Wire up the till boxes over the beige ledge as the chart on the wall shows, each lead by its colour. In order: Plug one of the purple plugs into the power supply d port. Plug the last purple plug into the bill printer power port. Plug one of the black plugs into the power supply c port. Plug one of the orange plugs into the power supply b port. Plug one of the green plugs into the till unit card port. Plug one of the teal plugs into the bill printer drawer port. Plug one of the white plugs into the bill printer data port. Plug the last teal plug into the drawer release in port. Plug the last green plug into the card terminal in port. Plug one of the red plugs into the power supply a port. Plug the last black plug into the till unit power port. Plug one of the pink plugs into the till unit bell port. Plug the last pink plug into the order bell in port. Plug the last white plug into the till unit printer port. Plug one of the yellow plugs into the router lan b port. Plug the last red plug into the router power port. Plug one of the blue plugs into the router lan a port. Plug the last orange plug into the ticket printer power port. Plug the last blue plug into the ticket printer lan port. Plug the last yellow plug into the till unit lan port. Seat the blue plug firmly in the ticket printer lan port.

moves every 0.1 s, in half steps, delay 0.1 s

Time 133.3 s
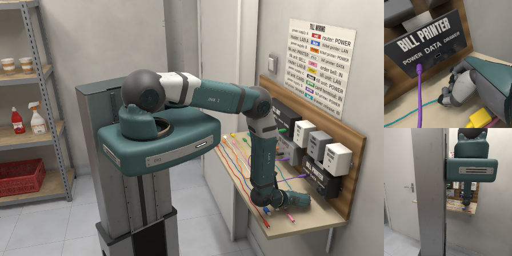C524 R603688506540545580587508452000t517525607i520542564m505538605e548577474

R485500500
hold
hold
hold
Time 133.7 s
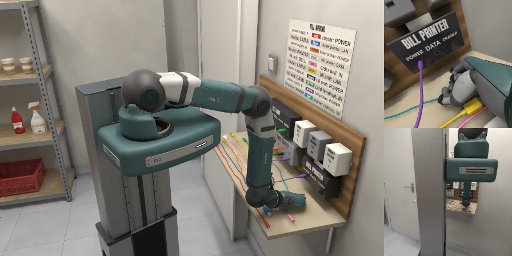C524 R600688506539545580588508453000t517525607i520542564m506538605e548577474

R497480499t501505499i501508532m500505470
R489460494496498502500i498520543m500511464
R463450481488496503500t501504500m500508477
R435452467482494504500i496517514m500503496
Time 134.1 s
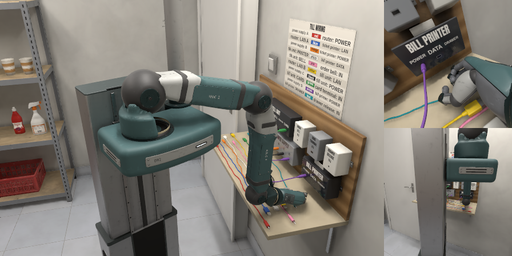C524 R599684506539546580588508453001t517528606i521546592m506541578e549572475

R417458460479492503500i498507504m500498502
R410464459477490503500
R409468457476490504500m500499501
R409470457476490506500
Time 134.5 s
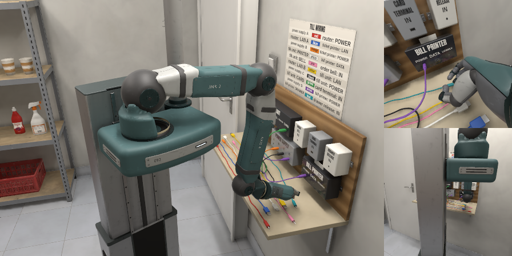C524 R581675496533561572590502457009t518530606i518564608m506544574e551556473

R412472460478490505500
R421474465480490504500
R452484480
R482494493
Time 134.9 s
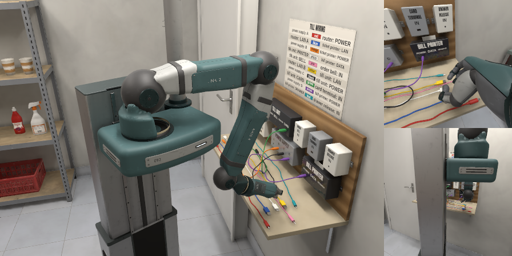C524 R565670487526572565593500463009t518530606i518564608m506543575e551551472

hold
hold
hold
hold
B504500500
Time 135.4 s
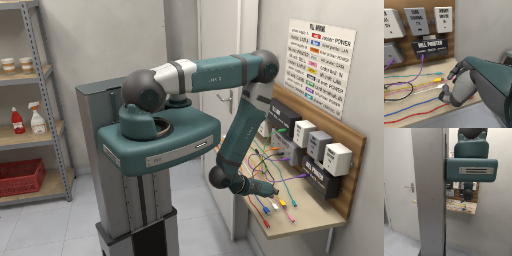C524 R562669486526572564593499463009t518530606i518564608m506543575e551551472

B515500500
B530500500
B544500500
B553500500
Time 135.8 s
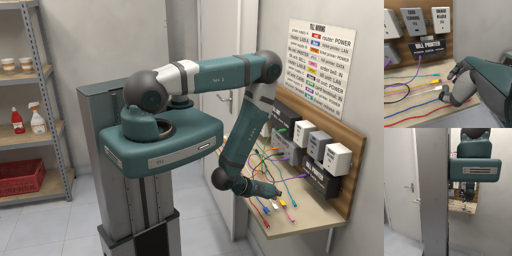C524 R565669482526572564593499463009t518530606i518564608m506543575e555551467

B556500500
B554500500
R499500503 B546500500
B534500500
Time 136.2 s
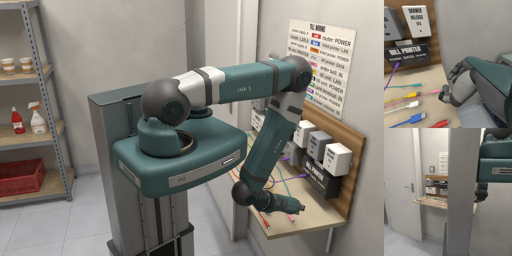C524 R579669462526572564593500463009t518530606i518564608m506543575e568551448

B519500500
B506500504
B499500517
B499500534
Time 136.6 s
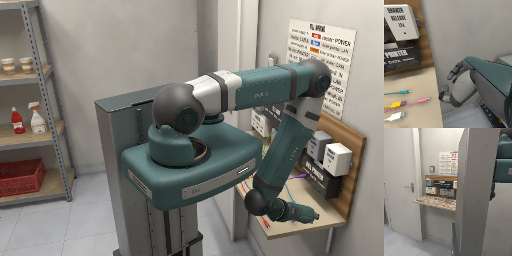C524 R585669455525572564593500464009t518530606i518564608m506543575e574551441

R500500500 B500500550
B500500561
R498500501 B500500566
B500500566
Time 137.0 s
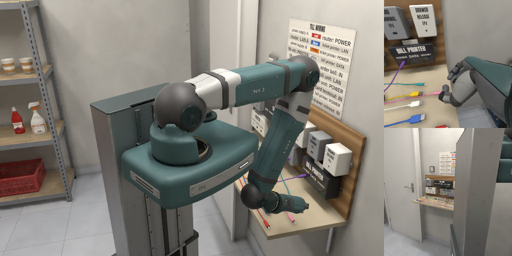C524 R580669468516572567597500477009t518530606i518564608m506543575e570551453

B500500560
B500500549
B500500535
B500500518
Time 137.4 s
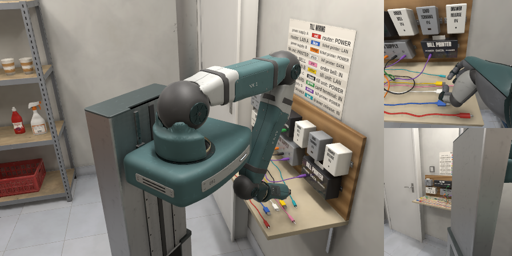C524 R569669484504572569600500495009t518530606i518564608m506543575e563551467

B506500504
R501500497 B520500498
R505500496 B536500498
B547500499
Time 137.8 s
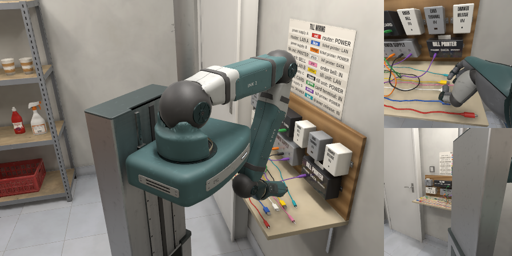C524 R570669485502572569600499498009t518530606i518564608m506543575e565551468

B550500500
B546500500
B535500500
B519500500
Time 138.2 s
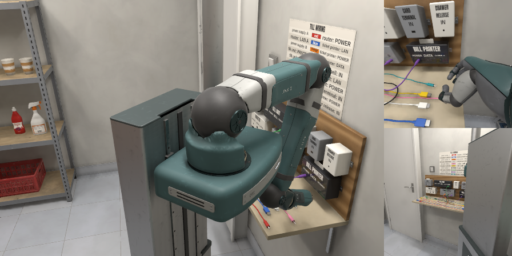C524 R588669473502572569600500497009t518530606i518564608m506543575e582551456

hold
hold
hold
hold
